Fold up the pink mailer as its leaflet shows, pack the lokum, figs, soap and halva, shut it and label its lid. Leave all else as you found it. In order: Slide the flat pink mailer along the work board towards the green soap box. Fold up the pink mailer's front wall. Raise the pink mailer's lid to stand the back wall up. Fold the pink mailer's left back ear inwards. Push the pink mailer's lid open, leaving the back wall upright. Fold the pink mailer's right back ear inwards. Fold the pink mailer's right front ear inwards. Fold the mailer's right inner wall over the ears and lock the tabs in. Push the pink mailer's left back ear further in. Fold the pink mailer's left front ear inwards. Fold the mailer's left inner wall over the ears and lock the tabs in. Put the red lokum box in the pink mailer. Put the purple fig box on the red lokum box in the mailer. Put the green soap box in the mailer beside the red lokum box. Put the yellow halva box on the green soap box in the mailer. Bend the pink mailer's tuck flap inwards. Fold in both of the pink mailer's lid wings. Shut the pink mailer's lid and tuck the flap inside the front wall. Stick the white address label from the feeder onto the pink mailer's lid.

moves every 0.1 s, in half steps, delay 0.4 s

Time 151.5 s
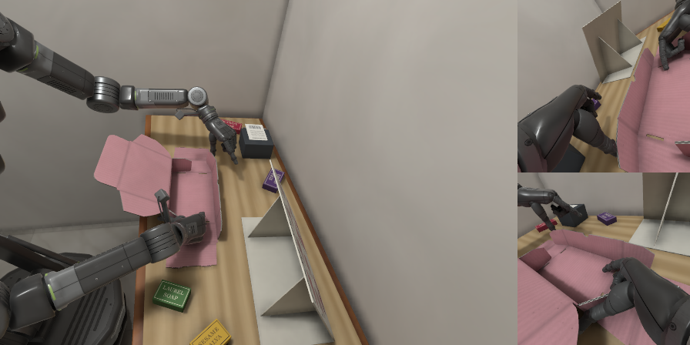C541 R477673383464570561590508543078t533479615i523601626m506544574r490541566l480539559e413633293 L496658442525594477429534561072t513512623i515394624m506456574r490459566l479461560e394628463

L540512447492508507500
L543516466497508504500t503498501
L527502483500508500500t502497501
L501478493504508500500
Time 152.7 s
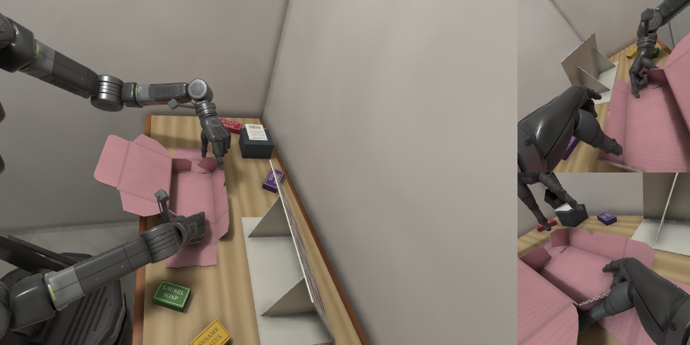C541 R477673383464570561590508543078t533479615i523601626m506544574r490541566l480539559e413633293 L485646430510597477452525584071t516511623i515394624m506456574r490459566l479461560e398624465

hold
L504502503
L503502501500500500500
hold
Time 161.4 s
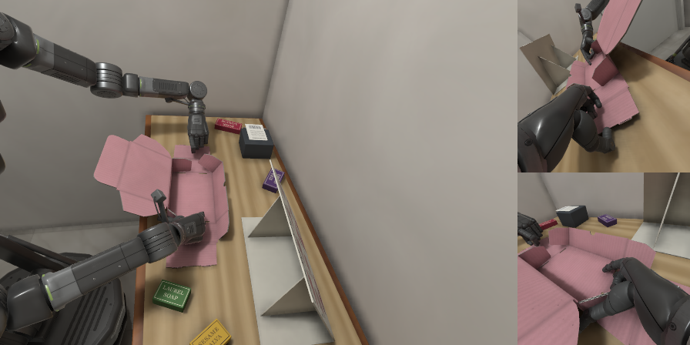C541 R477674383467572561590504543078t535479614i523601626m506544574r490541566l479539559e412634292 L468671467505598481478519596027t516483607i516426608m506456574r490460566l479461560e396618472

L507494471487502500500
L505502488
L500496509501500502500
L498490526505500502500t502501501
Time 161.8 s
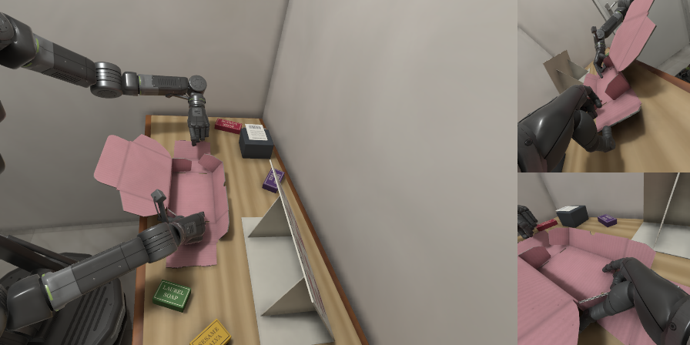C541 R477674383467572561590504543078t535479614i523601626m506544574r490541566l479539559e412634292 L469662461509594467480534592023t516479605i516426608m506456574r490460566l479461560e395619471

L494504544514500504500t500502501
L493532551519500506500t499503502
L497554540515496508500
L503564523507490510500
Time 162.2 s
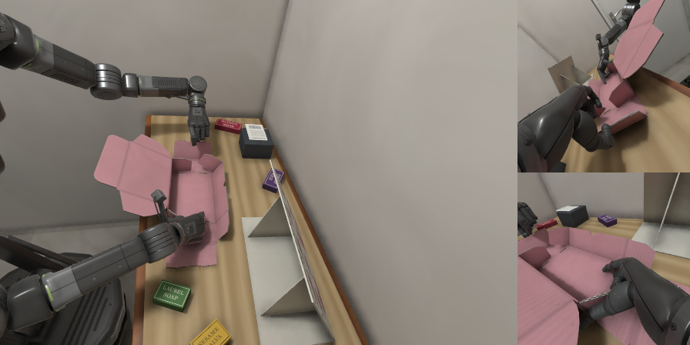C541 R477674383467572561590504543078t535479614i524601626m506544574r490541566l480539559e412634292 L469659461508594466480535591022t517478605i516426608m506456574r490460566l479461560e395619472

L511552494494486510500
L515534474484484509500
L515516465480484504500
L512504468480488501500
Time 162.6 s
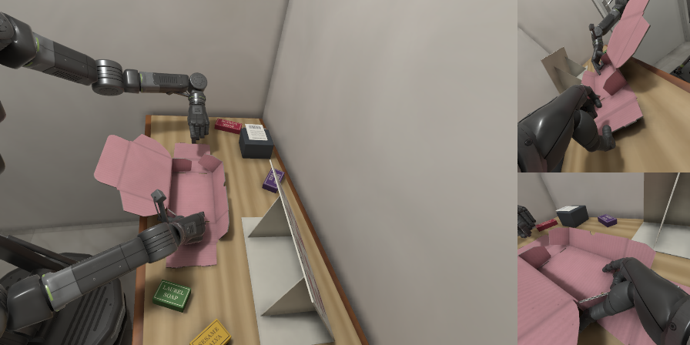C541 R477674383467572561590504543078t535479614i524601626m506544574r490541566l479539559e412634292 L468667469505597475477526594024t517481607i516426608m506456574r490460566l479461560e397617472

L508500482489494501500
hold
hold
hold
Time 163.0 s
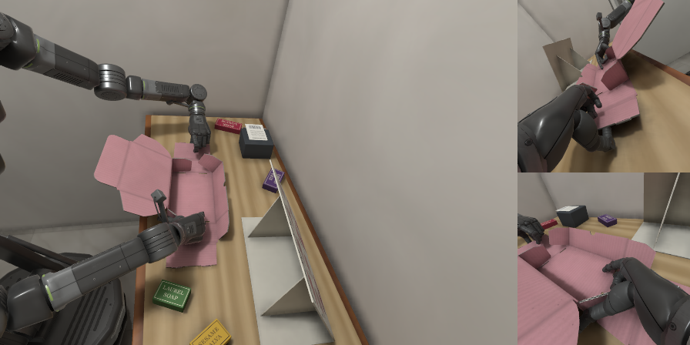C541 R477674383467572561590504543078t535479614i523601626m506544574r490541566l479539559e412634292 L470673463504594465466534587025t517481607i516426608m506456574r490460566l479461560e399620468

L507496501499480510500t498506502i499494502e475510513
L512490498495462521500t497513511i499489511
L514486497495450528500t497519516i499487517
L519486497494446531500t499518514i500485514
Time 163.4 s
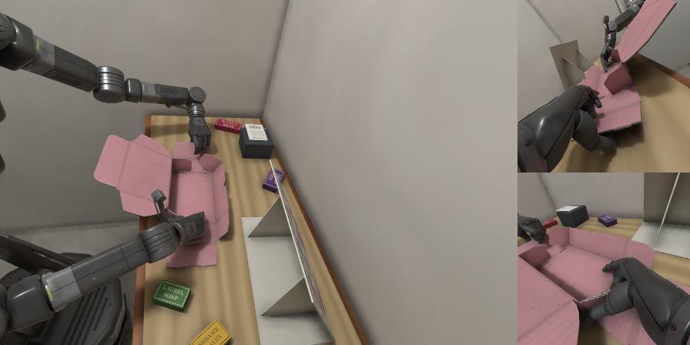C541 R477674383467572561590504543078t535479614i523601626m506544574r490541566l479539559e412634292 L470672461504592462464537586025t517481607i516426608m506456574r490460566l479461560e399620468

L518486499490446533500t501518506i500487507
L519488501487448534500t500513500i500488501
L520490503485448535500t504509498i500490498
L522490507482446535500t505505499
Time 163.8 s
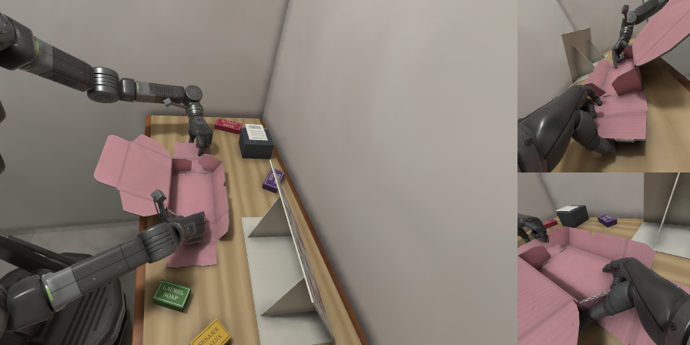C541 R477674383467572561590504543078t535479614i523601626m506544574r490541566l479539559e412634292 L472670461501592461438531572047t513497620i515412622m506456574r490460566l479461560e389624471

L522488511480446534500t510499501
L523486513477448533500t514495504
Rt500504502 L518490508476452531500t516492504e488494511
L517492507478458526500t512491504
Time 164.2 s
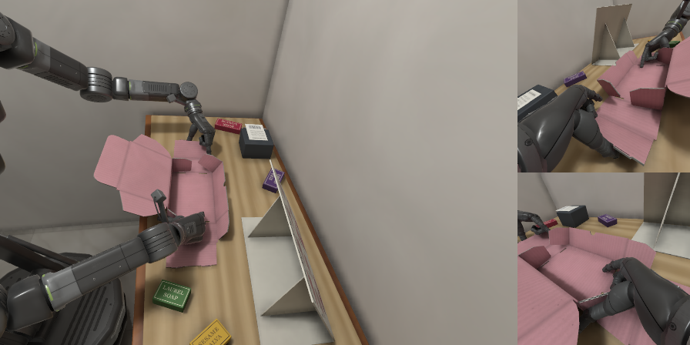C541 R477674383467572561590504543078t535479614i523601626m506544574r490541566l479539559e412634292 L475667461495587452411517541074t507516620i515398625m506456574r491459566l479461560e385624472

Rt500503501 L512496505486474517500t519489505
Rt500504501 L509500500t512491503
L510496497498496505500t506493502
Rt500506502 L514490497498498505500t503494502
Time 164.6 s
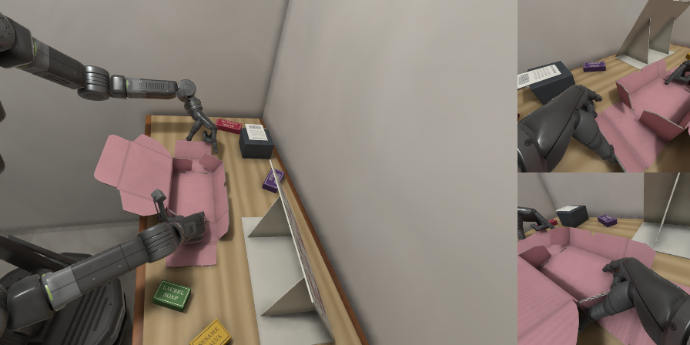C541 R477674383467572561590504543078t535480615i523601625m506544574r490541566l479539559e412634292 L478663463497578438400502507074t507517620i515399625m506456573r490460566l479461560e383623474

L516488496498500505500t500495501
L518488495498500505500t499497501
L518486495498500508500t498498500
L518486495498500508500t499499500
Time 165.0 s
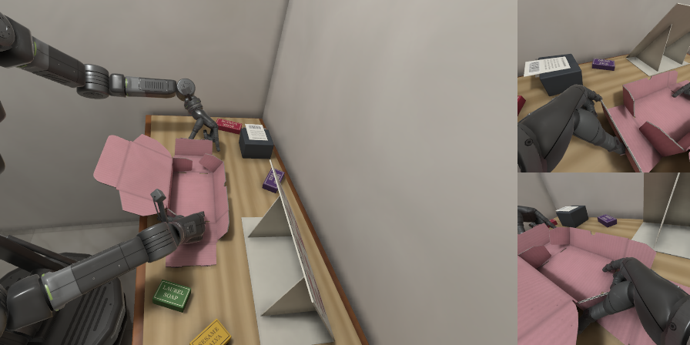C541 R477674383468572561590504543079t535479614i523601625m506544574r490541566l479539559e412634292 L480661463497575434400495499066t522509624i515399625m506456574r490460566l479461560e384623474

L522486481499502512500t499501500
L529488466498504517500t500502499
L535492452497508524500
L536498444497512529500
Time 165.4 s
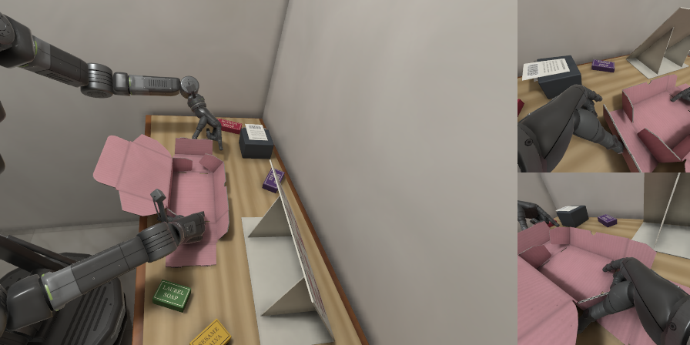C541 R477674383468572561590504543078t535479614i523602625m506544574r490541566l479539559e412634292 L482659462494574433400492500065t518508625i515399625m506456574r490460566l479461560e388621474

L529504444498514530500
L520508448499516528500
L508508455497518520500t501495501
L497504461496520514500t500494502
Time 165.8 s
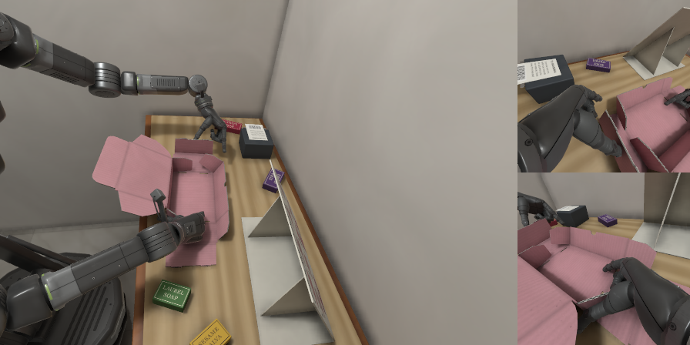C541 R477674383468572561590504543078t535480614i523602625m506544574r490541566l479539559e412634292 L487656453478570432403476506071t516514622i515399625m506456574r490460566l479461560e400617469

L487500468498520508500t500494501i500496498
L481498474498516505500i500495499
L479498477498512501500t500497500i501495498
Rt500506502 L476500481498510501500t499503500i501496499
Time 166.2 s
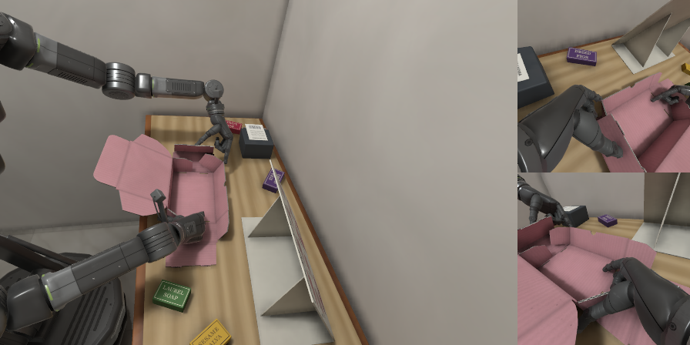C541 R477674383467572561590504543078t535480614i523602625m506544574r490541566l479539559e412634292 L488656444462565434409463517069t517512623i515398625m506456574r490460566l479461560e411613462

L483502489t499505500
Lm500501501
hold
L497506499i501503502m500501501
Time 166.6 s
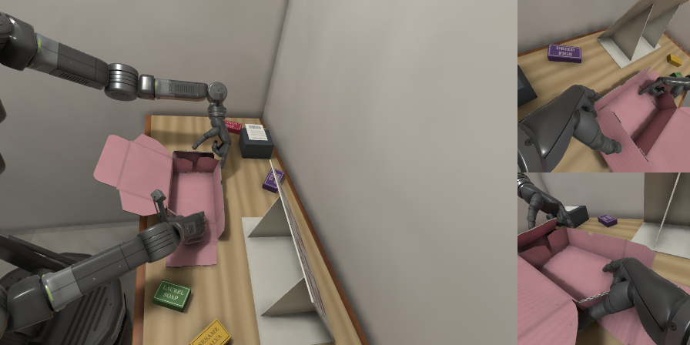C541 R477674383467572561590504543078t535480614i523602625m506544574r490541566l480539559e412634292 L485655439453563438412461526067t517507624i515392623m506456573r490460566l479461560e410614463

Li501504502
Li501505502
Lt499500500m500501500
Li500504501
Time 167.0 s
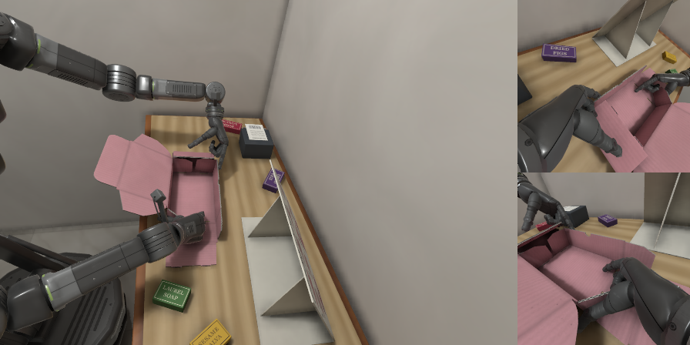C541 R477674383467572561590504543078t535480614i523602625m506544574r490541566l480539559e412634292 L483654438452563439412461528073t516512623i515390622m506456574r490460566l479461560e409614463

hold
Li500503501
hold
hold
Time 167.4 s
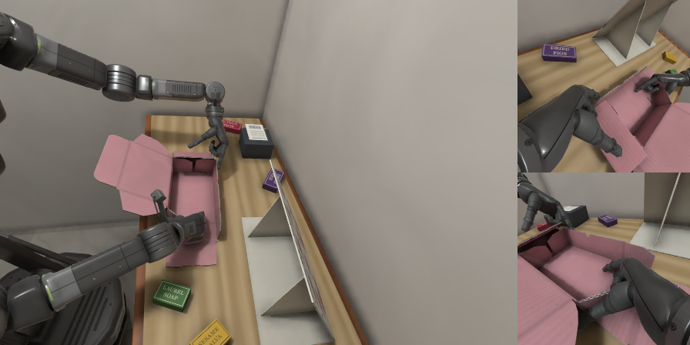C541 R477674383467572561590504543078t535480614i523602625m506544574r490541566l480539559e412634292 L483654438452563439412461528071t515512623i515393623m506457575r490460566l479461560e409614463

hold
Li501503501m500500499
hold
hold
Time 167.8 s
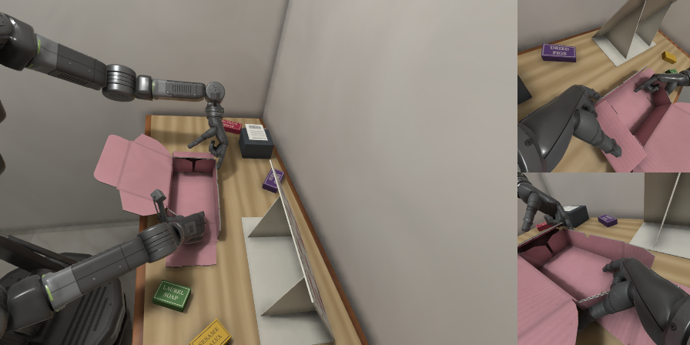C541 R477674383467572561590504544078t535480614i523602625m506544574r490541566l480539559e412634292 L483655438452563439412461528071t515512623i515394624m506457575r490460566l479461560e409614463

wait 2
Li500504501
Li500505501
Li500505501
Li500505502
Li500506502m500500501
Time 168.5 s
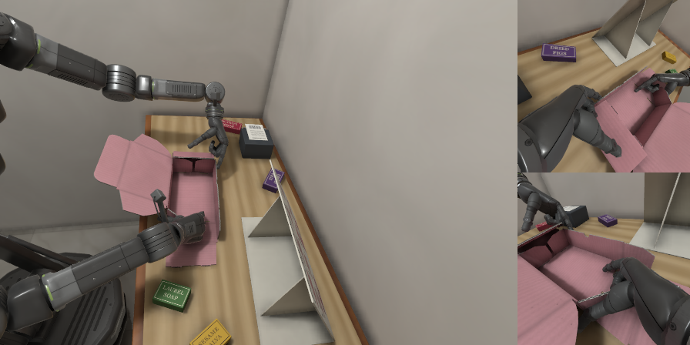C541 R477674383467572561590504544078t535480614i523602625m506544574r490541566l480539559e412634292 L483655438452563439412461528071t515512623i515395624m506457574r490460566l479461560e409614463

Li500507502
hold
hold
Li501504501
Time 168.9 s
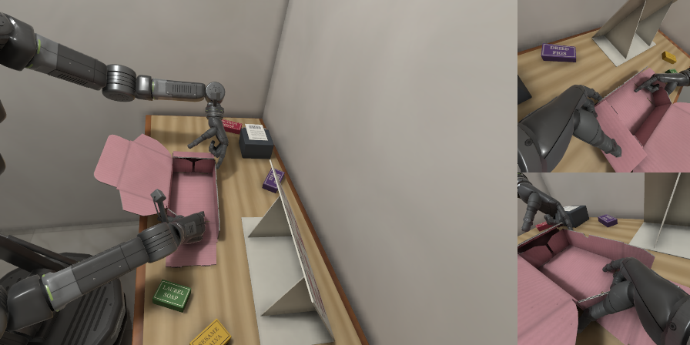C541 R477674383467572561590504544078t535480614i523602625m506544574r490541566l480539559e412634292 L483655438452563439412461528070t515512623i515397624m506457574r490460566l479461560e409614463

hold
hold
hold
hold
Li500505501
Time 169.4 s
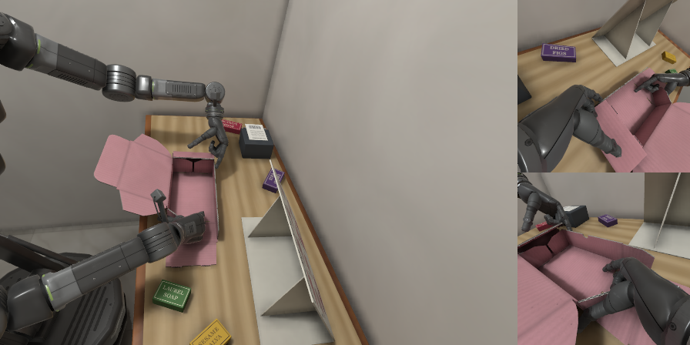C541 R477674383467572561590504544078t535480614i523602625m506544574r490541566l480539559e412634292 L483655438452563439412461528068t515512623i515400625m506457574r490460566l479461560e409614463

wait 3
Li500505501
hold
Li500506501
hold
hold
Li500507502
hold
Li501508502m501500500
hold
hold
Li500507501e497492511
Le495482521
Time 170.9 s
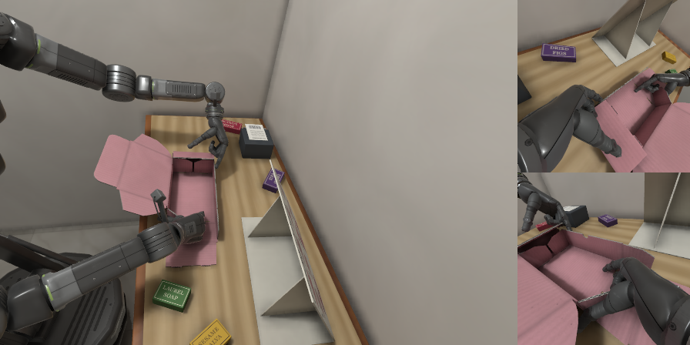C541 R477674383467572561590504544078t535480614i523602625m506544574r490541566l480539559e412634292 L483655438452563439412461528068t515512623i515401626m506457574r490460566l479461560e409614463

Le496478522
Lm499499501e497478520
Le499478519
Li501507502e499478519
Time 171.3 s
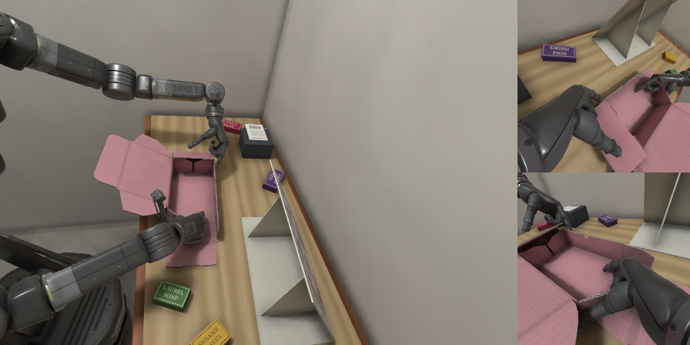C541 R477674383467572561590504544078t535480614i523602625m506544574r490541566l480539559e412634292 L483655438452563439412461528068t515512623i515401625m507457574r490460566l479461560e409613465

Li501508502
hold
hold
hold
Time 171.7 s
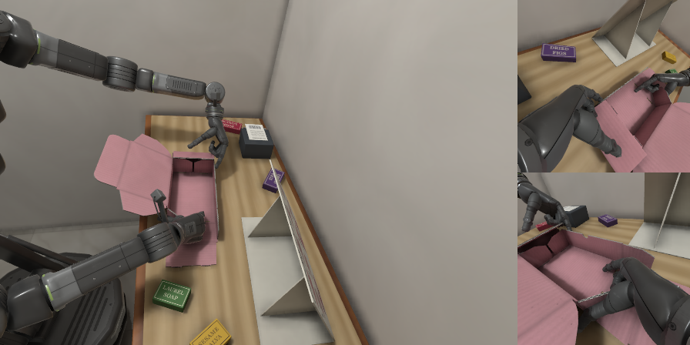C541 R477674383467572561590504544078t535480614i523602625m506544574r490541566l480539559e412634292 L483655438452563439412461528068t515512623i515401625m506456574r490460566l479461560e409608469

hold
L498506488504494495500
L495506473510488490500
L490508465515482481500i500506501
L485514460516478475500m500501500e430506547
L481522465517472468500i501503501
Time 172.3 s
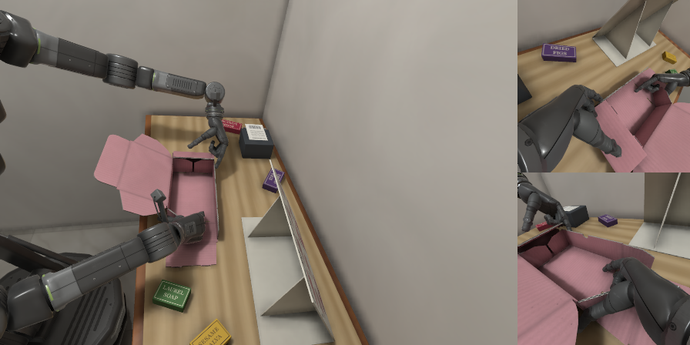C541 R477674383467572561590504544078t535480614i523602625m506544574r490541566l480539559e412634292 L483655437455565439411462526067t515512623i515402626m506456574r490460566l479461560e407608470

L478530471517468464500
L477534483518468465500i501502500r500501499
L481534494518470470500i500503500e445496525
L484530504522474473500i499504500
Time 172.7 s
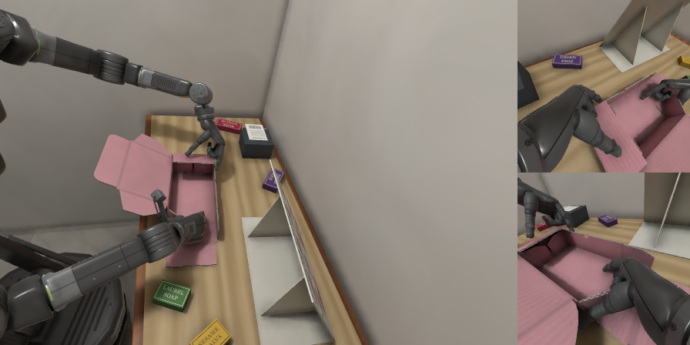C541 R477674383467572561590504544078t535480614i523602625m506544574r490541566l480539559e412634292 L483656431483580443402482504066t515512623i515404626m506457575r490459567l479461560e395608479

L486528512533478478500i499505501
L488524520548480483500
L494522523558486489500i498508502
L501520522564492493500t489497501i498509502
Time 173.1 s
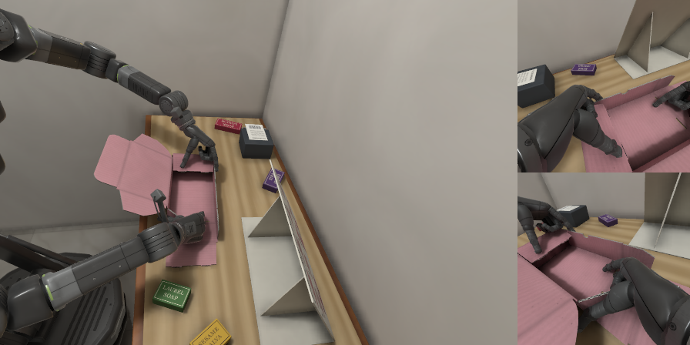C541 R477674383467572561590504544077t535481614i524602625m506544574r490541566l480539559e412634292 L481660430510588453401503485070t517513623i517399625m506457575r490460566l479461560e383608485

L509522520568496491500t486495502i498509502
L511526521567500485500t476492503
L506534524563504478500t470487505
L499542528556506474500t466482507i500494499
